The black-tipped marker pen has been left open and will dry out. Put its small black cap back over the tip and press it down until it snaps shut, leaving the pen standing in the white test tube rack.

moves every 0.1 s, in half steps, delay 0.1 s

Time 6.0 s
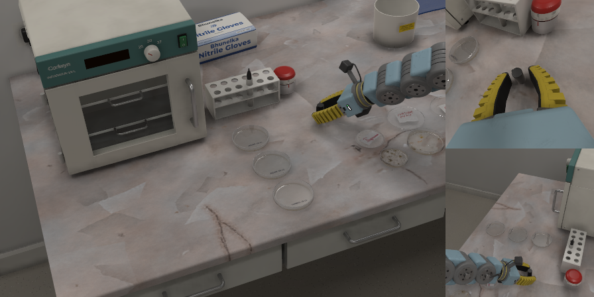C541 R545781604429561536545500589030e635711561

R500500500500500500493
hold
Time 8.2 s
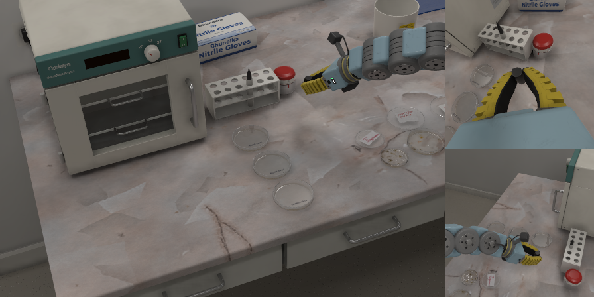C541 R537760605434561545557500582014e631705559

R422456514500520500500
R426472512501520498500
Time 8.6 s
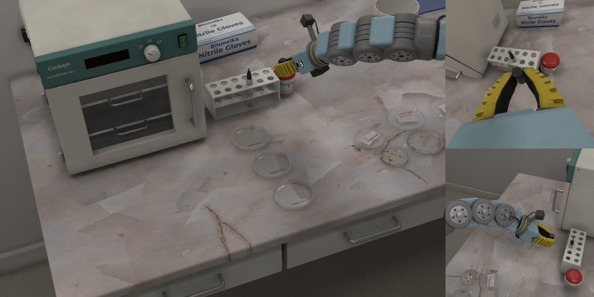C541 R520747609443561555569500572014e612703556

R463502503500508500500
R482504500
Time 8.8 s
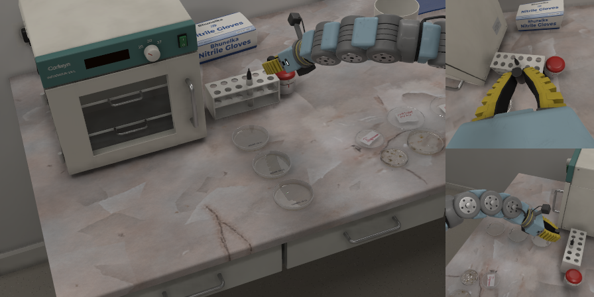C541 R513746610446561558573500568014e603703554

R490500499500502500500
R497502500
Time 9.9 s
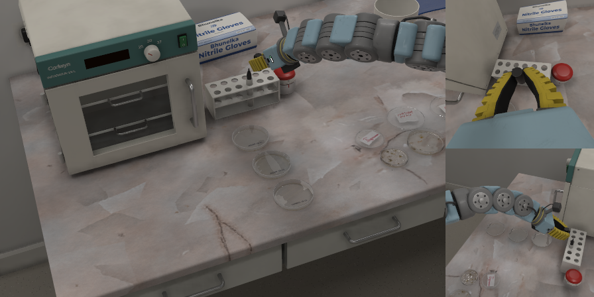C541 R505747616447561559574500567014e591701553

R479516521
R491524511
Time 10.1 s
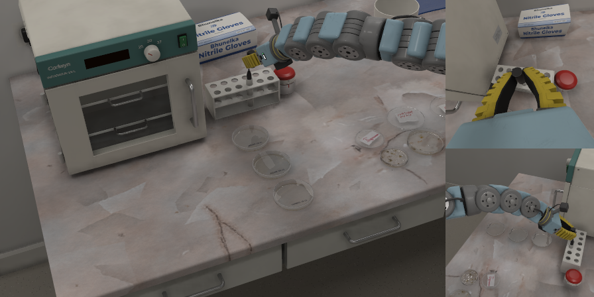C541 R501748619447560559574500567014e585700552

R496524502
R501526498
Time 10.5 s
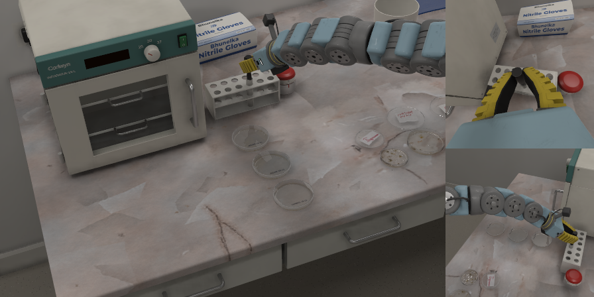C541 R500753621447560559574500567014e580700550

R498518499e481496491
R500514500
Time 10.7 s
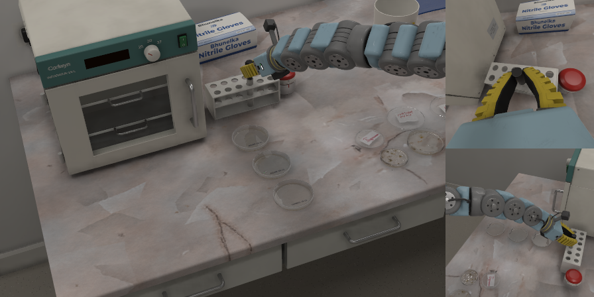C541 R500757621447560559574500567014e579701549

R502518501
R502518501
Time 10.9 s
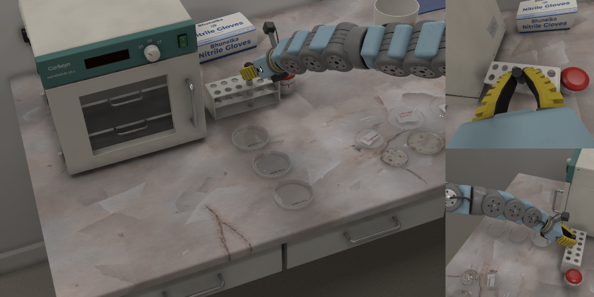C541 R500758621447560560574500567014e577700549

R503522497
R505522497
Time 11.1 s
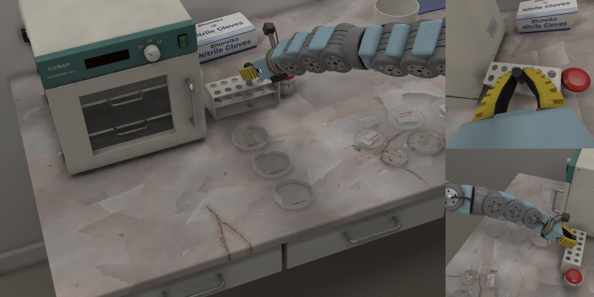C541 R500758621446560560574500567014e576700548

hold
R508512497
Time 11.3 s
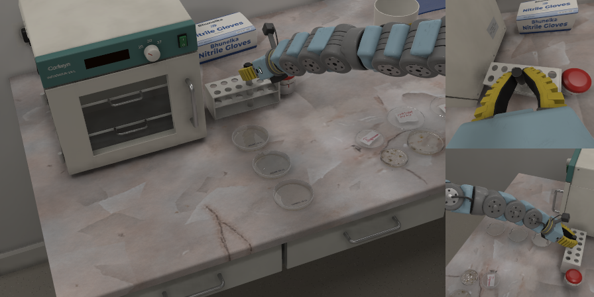C541 R499758621446559560574500567014e576700548

R508502497
R507502498497500497494
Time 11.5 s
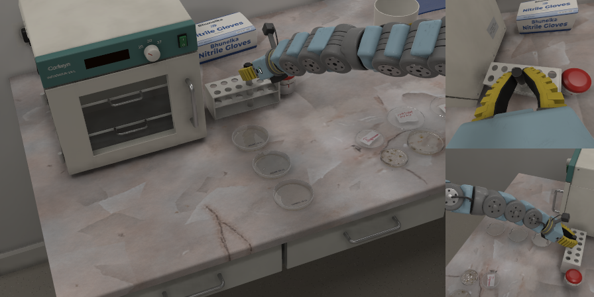C541 R500758621446559560574500567014e576700548

R503502500498500499494
R503502500498500499494
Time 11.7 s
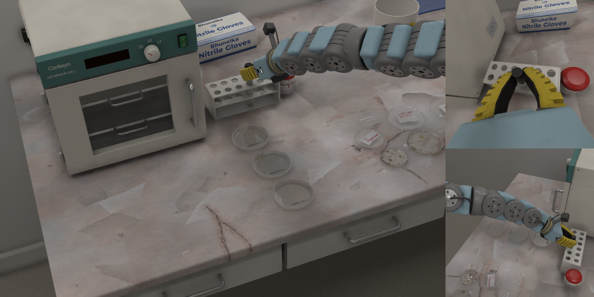C541 R500758621447560559574500567014e577701549

hold
hold
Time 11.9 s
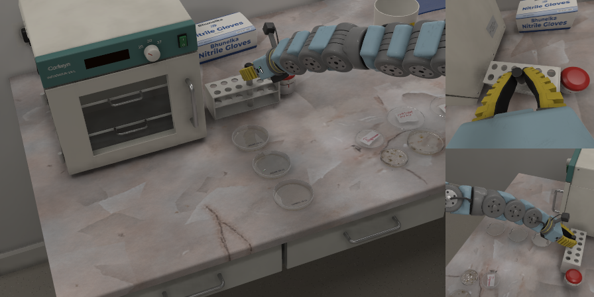C541 R500758621447561559574500567014e577701549

hold
R500502500501500498528
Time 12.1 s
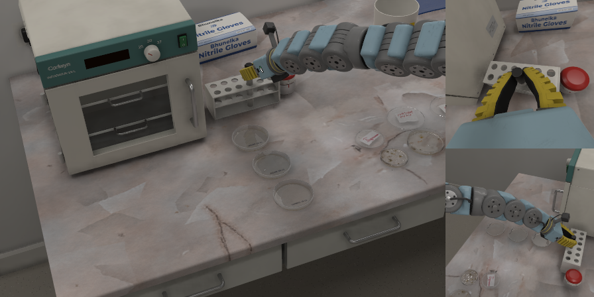C541 R500758621447561559574500567014e577701549

hold
hold
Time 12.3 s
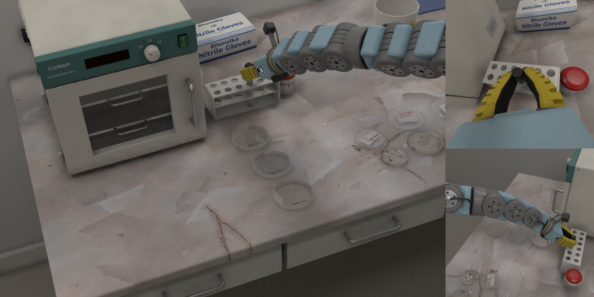C541 R500759621447561559574500567018e577700549

hold
R503488497499500502510
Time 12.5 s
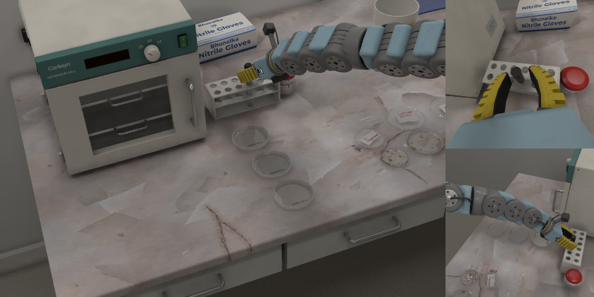C541 R500759621447561559574499567039e577700549

R509470492
R519458485500500500505
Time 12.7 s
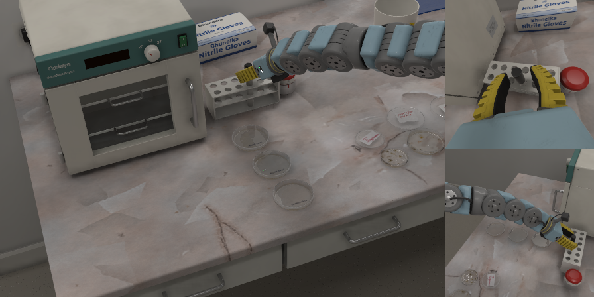C541 R500757620447561559574500567050e578701549

R518450476
R524450473500500500505
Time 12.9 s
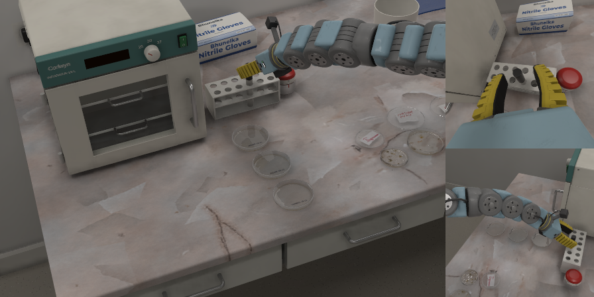C541 R502754620447561559574500567054e584701550

R528452468e555478519
R530452462500500500505
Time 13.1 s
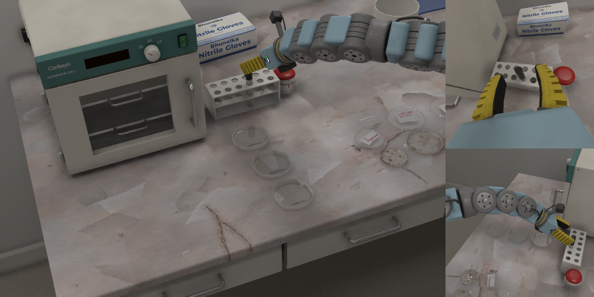C541 R505747616447561559575500567061e591701552

R530460462
R528470468e542500507
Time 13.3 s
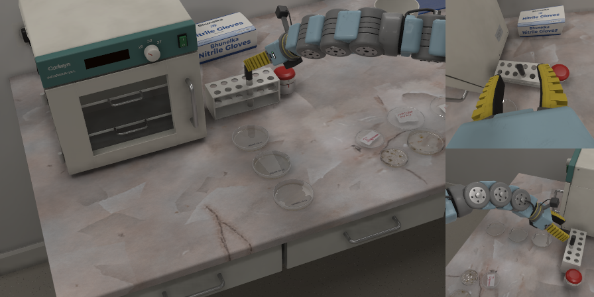C541 R509741611447560560575499567067e597698555

R517482480e523506501
R507492495
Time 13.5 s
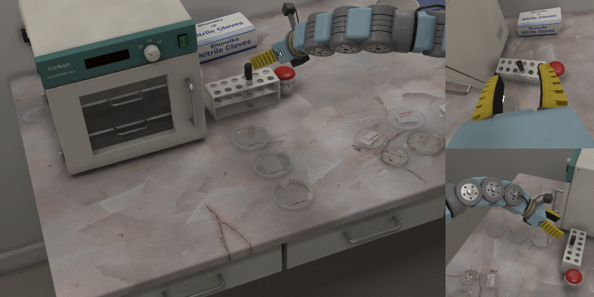C541 R512738608447560560575499567067e602697555

R502498501
hold
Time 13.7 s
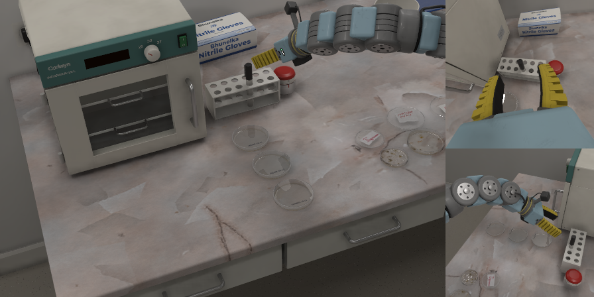C541 R513737607447560560574500567067e603698555

hold
hold
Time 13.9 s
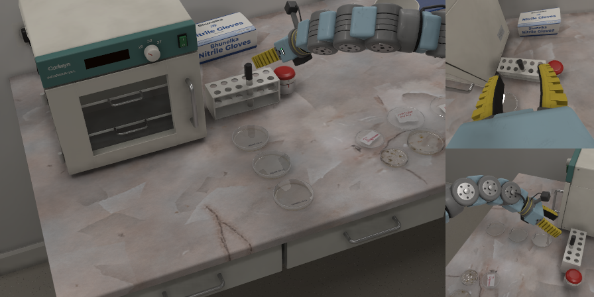C541 R513737607447561559575500567067e603698555

hold
hold
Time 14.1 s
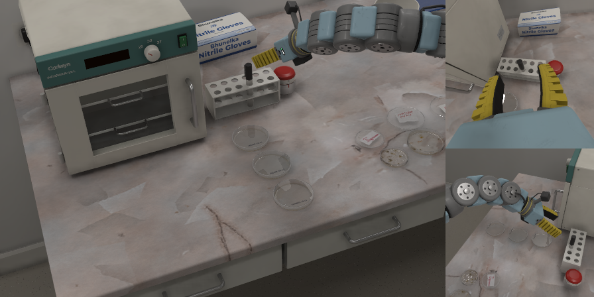C541 R513737607447561559575500567067e603698555

hold
hold
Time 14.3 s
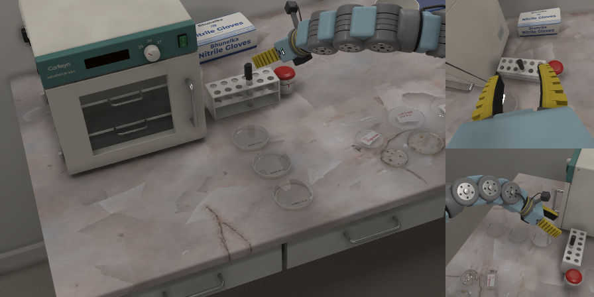C541 R513737607447561559575500567067e603698555

hold
hold
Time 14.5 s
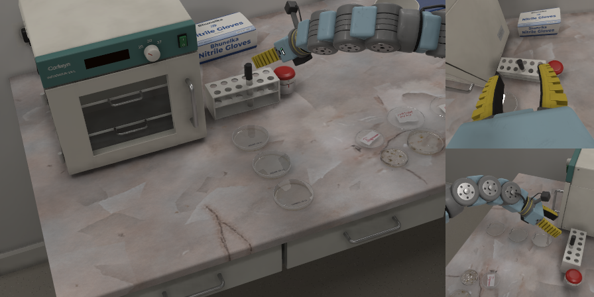C541 R513737607447561559575500567067e603698555

done
